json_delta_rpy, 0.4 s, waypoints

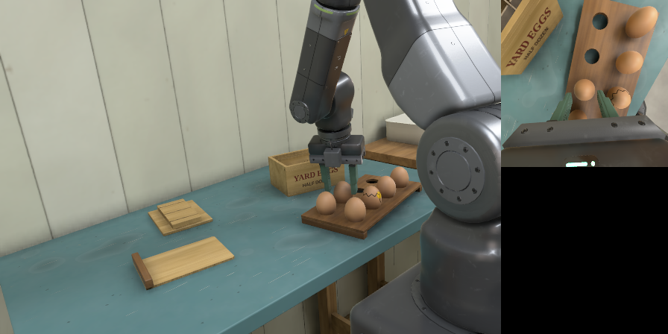R 460 -186 58, 9 -18 -98, -88 -48 0, 48. Base. Camera -143 460 405, 79 -53 -30, -59 -80 -11

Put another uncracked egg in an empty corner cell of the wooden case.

{"arm": {"position": {"x": -0.1, "y": -0.2, "z": -0.7}, "grip": 0.34}, "base": {"forward": 0.1, "left": -0.1, "turn_left": 0.0}}
